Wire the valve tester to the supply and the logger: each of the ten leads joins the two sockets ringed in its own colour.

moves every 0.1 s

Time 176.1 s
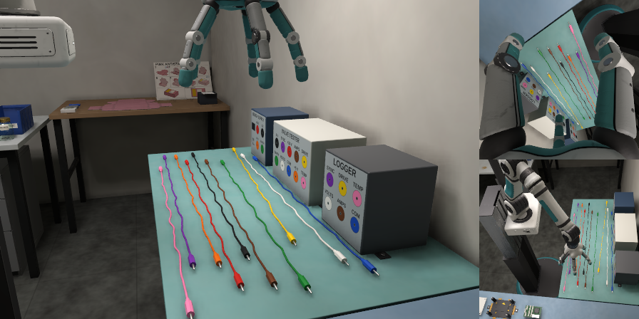C517 R499511391500600500465500594158t500410647i585472647m553573647r447573647l415472647e427382418

R499499500
B500503500
B499510500
B498520500
B497530500
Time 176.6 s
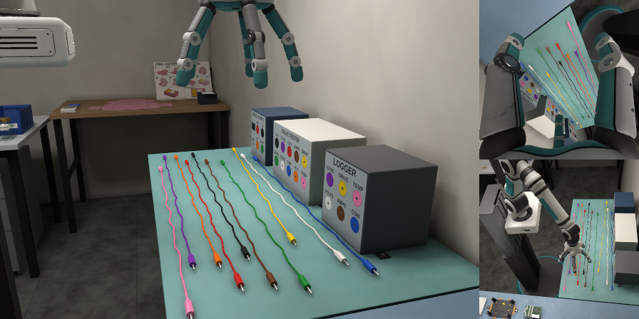C517 R497511395500600500465500594158t500410647i585472647m553573647r447573647l415472647e425382421

B496539500
B496546499
B495552499
B495556499
B494559500
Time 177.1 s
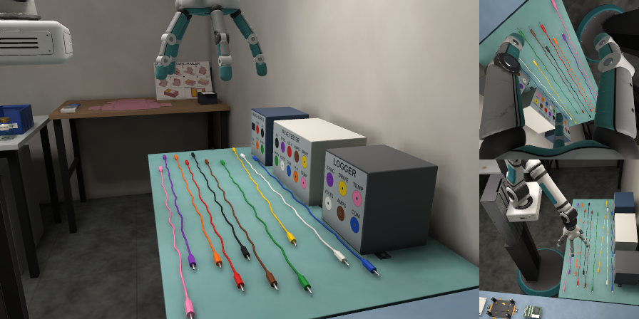C517 R485511420500600500465500594158t500410647i585472647m553573647r447573647l415472647e414382445

B494560500
B494560500
B495557499
B496553499
B496548500
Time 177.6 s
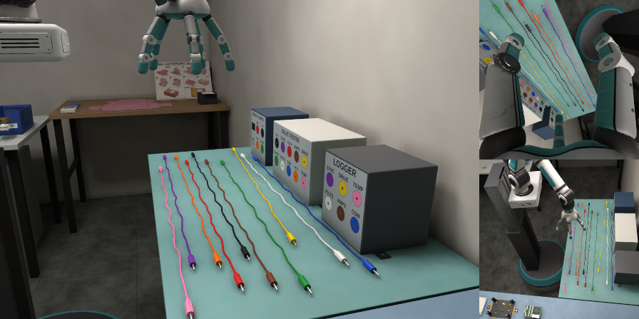C517 R471511449500600500466500594158t500410647i585472647m553573647r447573647l415472647e400382473

B496541500
B497533500
B498524500
B498514500
hold
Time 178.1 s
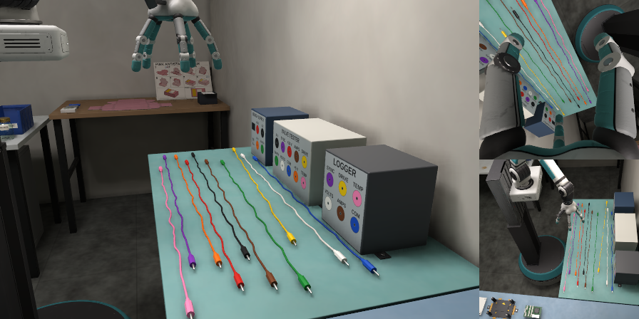C517 R465511461500600500466500594158t500410647i585472647m553573647r447573647l415472647e393382488

hold
hold
hold
hold
hold
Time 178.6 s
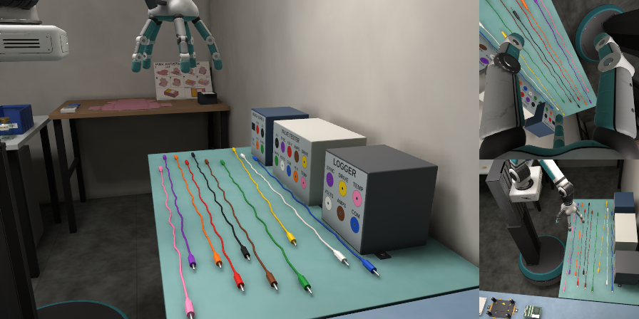C517 R465511460500600500466500594158t500410647i585472647m553573647r447573647l415472647e393382488

hold
hold
hold
R499501500
R499505500e500506500
R499511500e499512500
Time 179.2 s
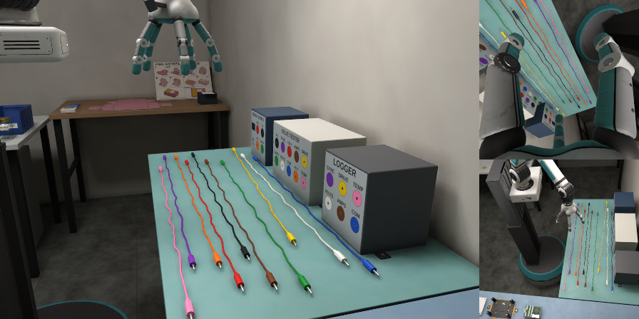C517 R465513461500600500466500594158t500410647i585472647m553573647r447573647l415472647e393383488

R499516500e499517500
R499519500e500520500
R499524500e502522499
R499525500e503522499
R499522500e501521499
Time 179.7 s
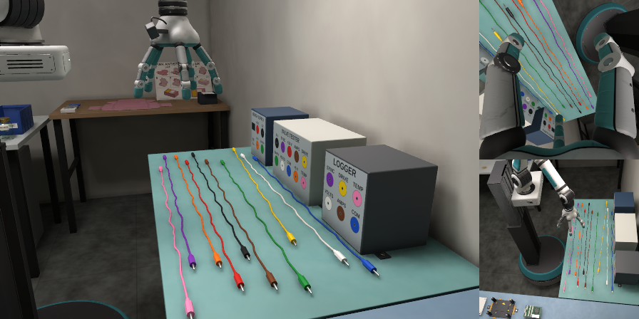C517 R465526461500600500466500594158t500410647i585472647m553573647r447573647l415472647e394394487

R499519500e499520500
R499519500e499520500
R499520500e500520500
R499519499e500520500
R499519499e500520500
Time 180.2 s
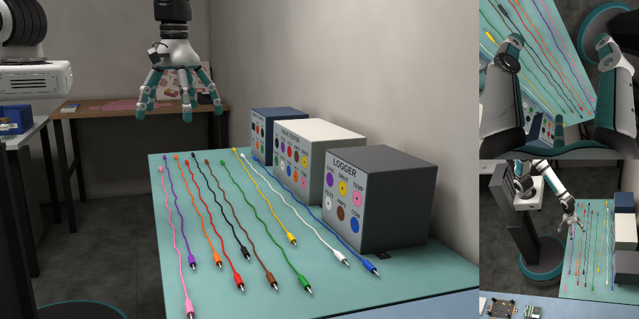C517 R465537460500600500466500594158t500410647i585472647m553573647r447573647l415472647e394405487

R499518500e499520500
R499519500e500520500
R499518500e500520500
R499519500e500520500
R499519500e500520500
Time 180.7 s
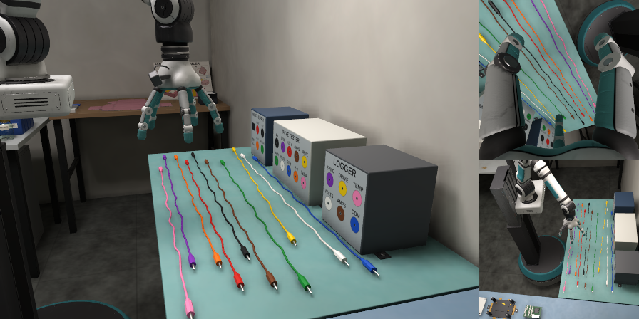C517 R465548460500600500466500594158t500410647i585472647m553573647r447573647l415472647e394416487

R499519500e500520500
R499519500e500520500
R499519500e500520500
R499519500e500520500
R499519500e500520500
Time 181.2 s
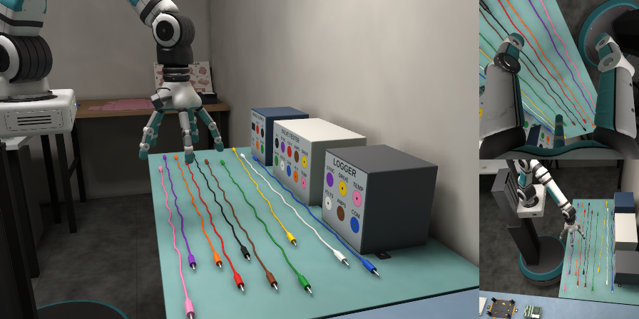C517 R465558461500600500466500594158t500410647i585472647m553573647r447573647l415472647e394427487

R499517500e499520500
R500514500e497519501
R500509500e497514501
hold
hold
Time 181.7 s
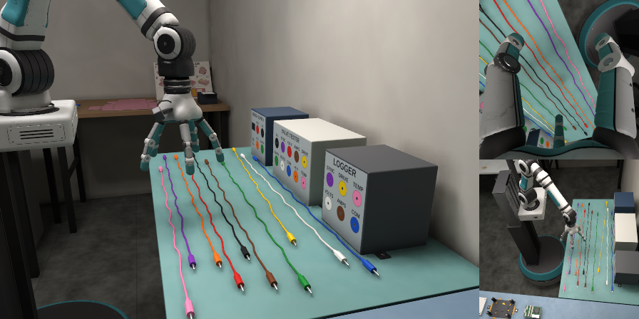C517 R465564461500600500466500594158t500410647i585472647m553573647r447573647l415472647e393435488

hold
hold
hold
R498501506500505500500t500501500i499500500m499499500r501499500l501500500
R496502514501510500500t500505500i495502500m497496500r503496500l505502500
R494504527501518500500t500508500i492503500m495494500r505494500l508503500
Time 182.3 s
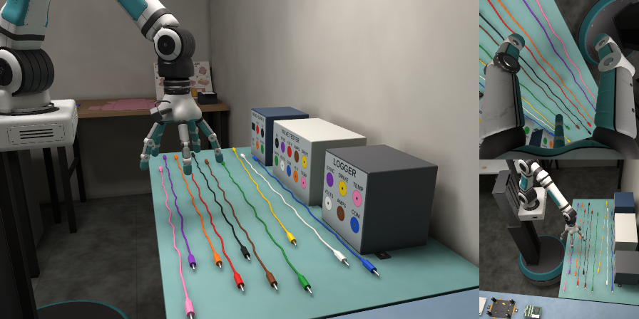C517 R464564463500600501473499596158t500412647i583473647m551571647r449571647l417473647e392434489

R493506538501526501500t500510500i491503500m494492500r506492500l509503500
R491507547502529502500t500510500i491503500m494492500r506492500l509503500
R490508552502530502500t500508500i490503500m494492500r506492500l510503500
R489508553501529501500t500506500i490503500m494491500r506491500l510503500
R489508553501527502500t500505500i490503500m494491500r506491500l510503500
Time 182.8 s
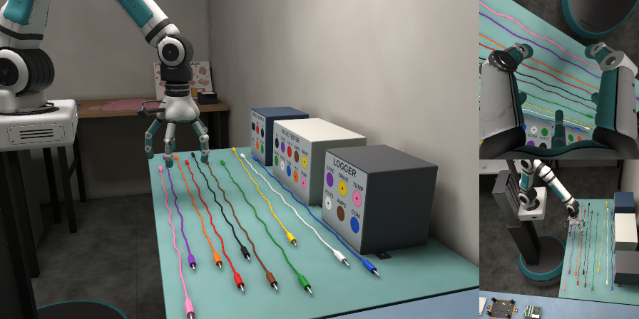C517 R460568489498600503524498597129t500426647i568478647m542558647r458558647l432478647e390433496

R490508554502525502500t500506500i490503500m494491500r506491500l510503500
R490509554502523502500t500507500i490503500m494491500r506491500l510503500
R490508553501523502500t500508500i490504500m494491500r507491500l510504500
R490508553501523502500t500508500i489504500m493491500r507491500l511504500
R489508553501523502500t500508500i489504500m493491500r507491500l511504500
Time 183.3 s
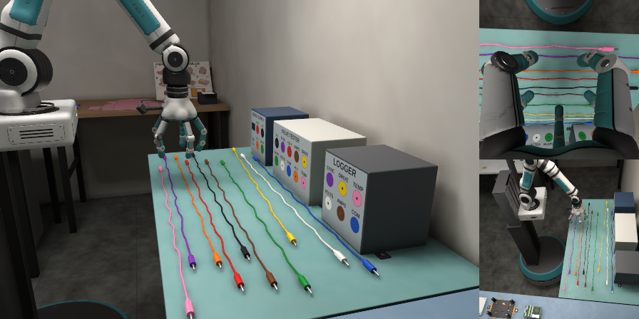C517 R455573515496600504561499579103t500436647i555482647m534546647r466546647l445482647e391433505

R489508553501523502500t500508500i489503500m493491500r507491500l511503500
R490508554501524502500t500508500i489503500m493490500r507490500l511503500
R490508554501525501500t500509500i489503500m493490500r507490500l511503500
R490508553501527501500t500510500i489504500m493490500r507490500l511504500
R491508552501528501500t500511500i489504500m493490500r507491500l511504500
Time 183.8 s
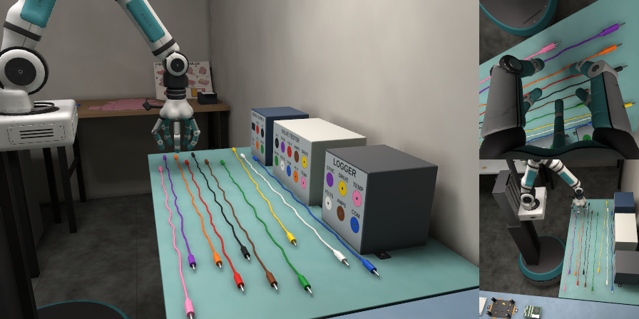C517 R449578548496600506592501539068t500451647i537488647m523531647r478531647l463488647e394436516

R491508549502529502500t500511499i488504499m493490499r507491499l512504499
R492506544502528501500t500511499i489504499m496495499r504495499l511504499
R494504531502522501500t500511500i494502500m496495500r503495500l506502500
R497502519502514501500t500511500i496501500m497496500r503496500l504501500
R499501507502507501500t500511500
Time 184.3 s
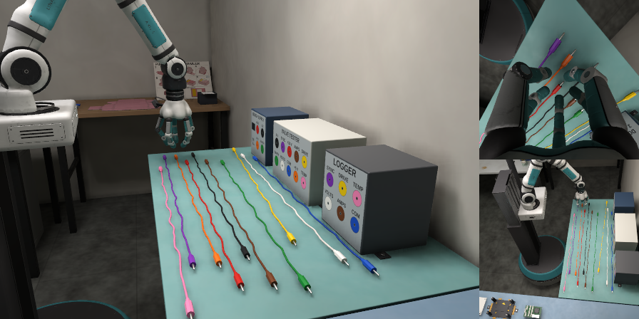C517 R445581568497600509600503497040t500468647i525492647m515521647r484522647l475492647e396439526

R500499501501502500500t500507497i487504495m493490495r507490495l513504495
R500499499t500501500i499500500m500499500r501499500l501500500
Rt500501501r499501501
Rt500506498i494502497m496495497r504494497l506502497
Rt500516492i480507488m487483488r512483488l520507488
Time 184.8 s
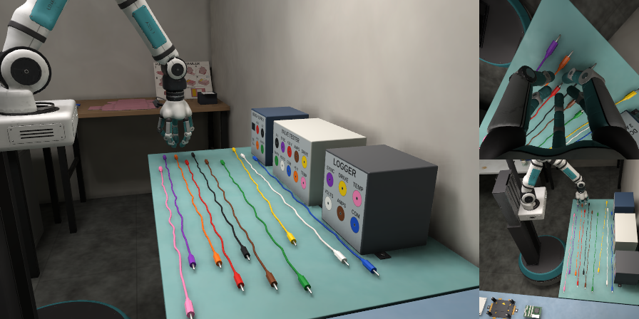C517 R445582569497599510600503495028t500476646i520493645m513517646r488517646l480493645e396439526

Rt500500501i503499501m501503501r498502501l497499501
hold
hold
hold
R499498498
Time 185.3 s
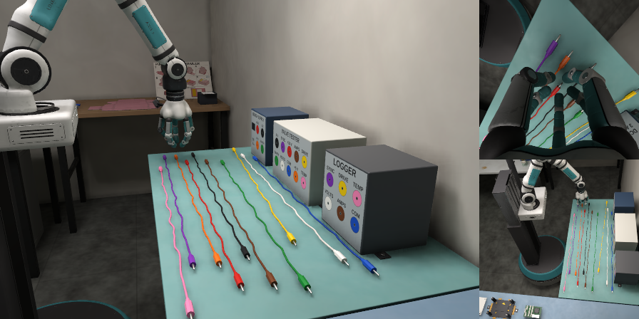C517 R445582569497599510600503495030t500476647i522493646m513519646r486518646l478493646e396439526

hold
Rm501500500
hold
hold
R498504502
R496510507
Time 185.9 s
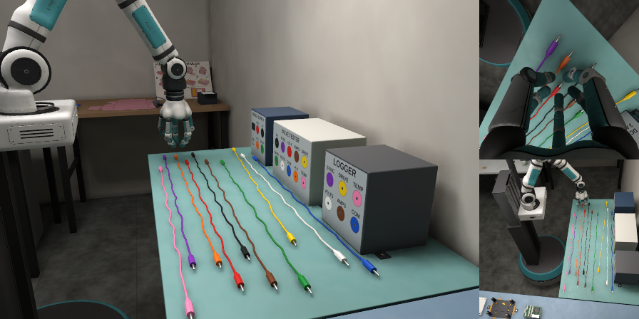C517 R445581569497599510600503495032t500476647i522492646m514519646r486519646l478492646e396439526

R494519513
R492524517500499500500
R494522514
R496516508
R498511503
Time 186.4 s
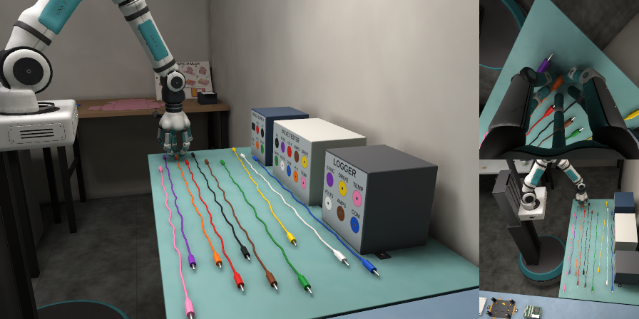C517 R442593577497600509600503496032t500476647i523492646m514519646r486519646l478492646e401445534

R499507501
R499505499
R499503499t500502500i499501500m499499500r501499500l501501500
R498501500t500506500i496501500m497496500r503496500l504502500
R498501501
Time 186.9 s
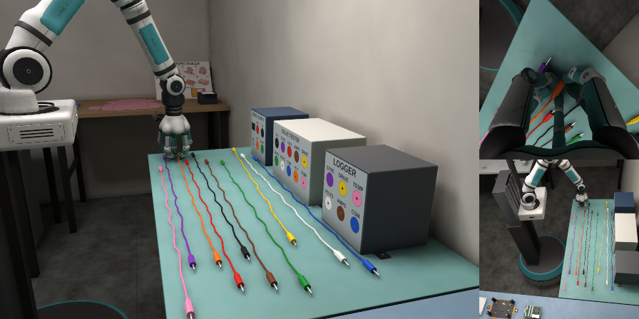C517 R442595577497599510600503496028t500478647i522493646m513518647r487518647l478493646e402447536

R498501501t500506500i496501501m497496500r503496500l504501500
R498501501500500500500i497501501m497496500r501500500l501500500
Ri496501501
R499501499t500502499i499500499m499499499r503497498l503501498
R499499498t500502499i499500499m499499499r504495498l505502498
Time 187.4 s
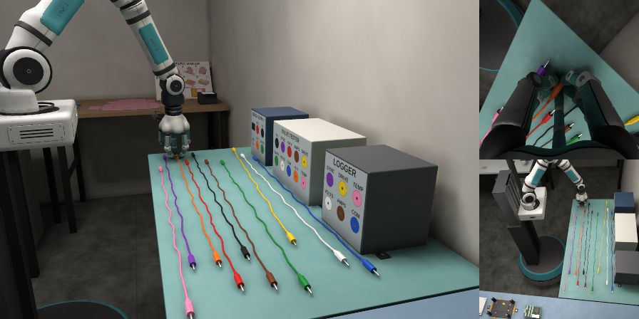C517 R442595579497599510600503496019t500484647i517495646m510513646r488517647l480493647e402447536

R499496498t500502499i499500499m499499499r503495498
hold
hold
hold
R500496499t500502498i496502498m498498498r503494497l505503497
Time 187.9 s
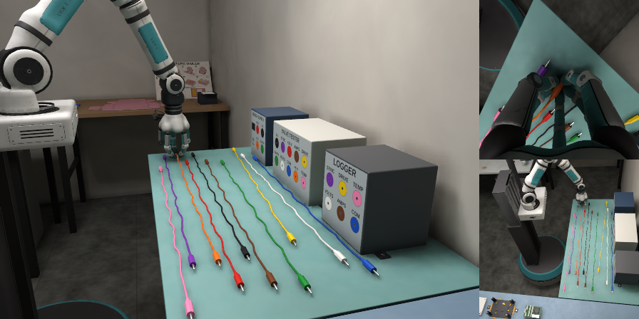C517 R442594578497599510600503496016t500486646i517494646m509512646r490516647l482493646e401446536

R500493498t500509494i486505492m492489492r509486491l515506491
R501488495t500516489i476508483m486481484r515477482l525510483
R502483491t500516489i474508481m487482484r515476481l525511482
R504480483t500510494i485505490m492489491r508482488l516510489
R505481477
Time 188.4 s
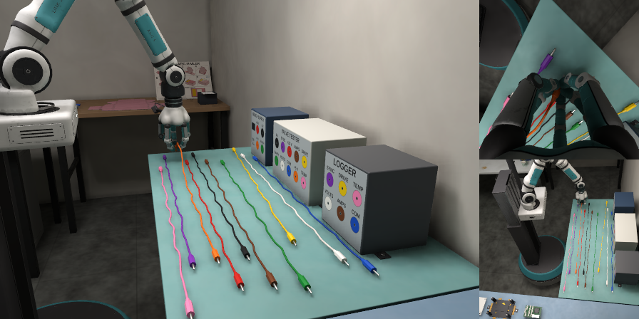C517 R443587573497599510600503496007t500490643i512496643m506508642r495513644l487493644e398442531

R504488483i485505489r507482488
Ri484505489
hold
hold
Rr506481489l516511489
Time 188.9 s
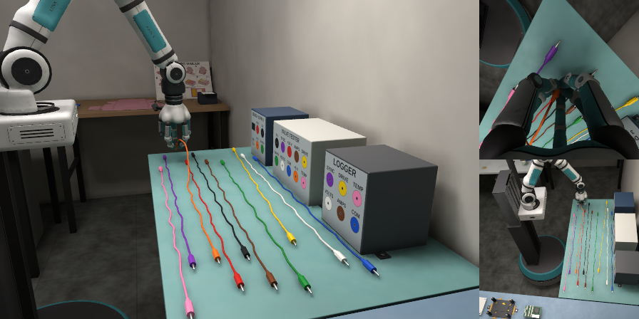C517 R444585571497599510600503496007t500490643i512496643m506508642r494513644l487493644e397440528

hold
hold
Ri484505488r506480487
hold
R499499499
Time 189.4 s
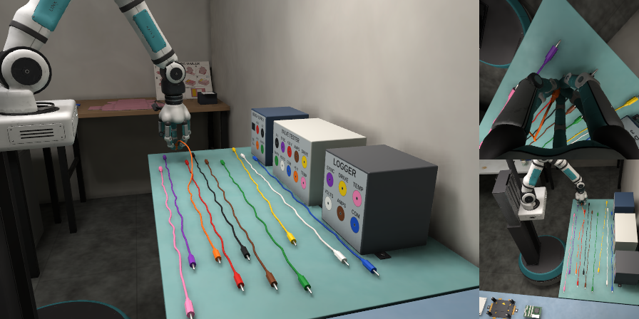C517 R444585571497599510600503496007t500490643i512496643m506508642r494513645l487493644e397440528

hold
R501497496500502499500i483506488m492490492r505480488l516512488
R503494491500504497500
R507488481501509495500
R512483472501515492500
R518481465502519490500
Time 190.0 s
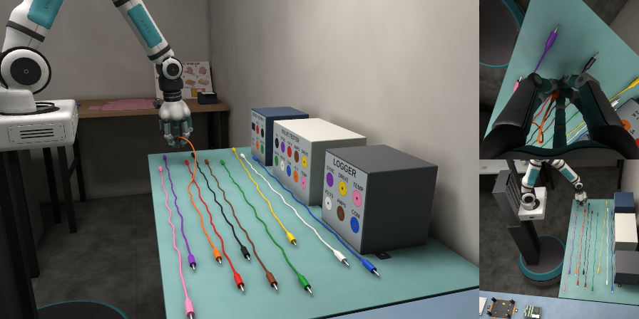C517 R447581565504599511599498486007t500490643i512496643m506508642r494513645l487493644e393437522

R523482462503520489500t500510494i482506486m492489491r505478486l517513487
R526485462504521489500t500512492i479507483m490486488r507476483l519515484
R528488464505522490500t500514490i476508480m489484486r509473480l522516481
R530491466506523491500t500515490i475508479m488483485r509472479l523516480
R530493468506523491500
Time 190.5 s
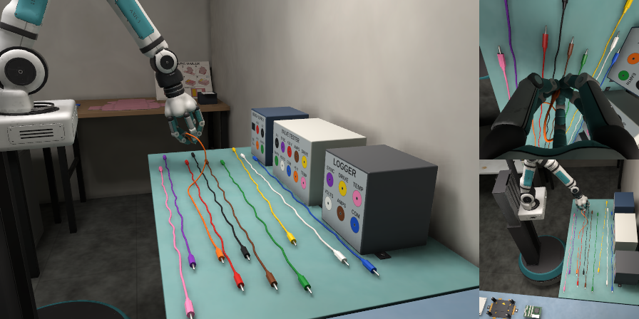C517 R463573544529595512581482444006t500491643i511496643m505508642r494513644l487493644e388433512

R530494469507522492500l523516481
R530496470509522492500
R530497470509522492500
R531498470509521492500
R533499470510521492500
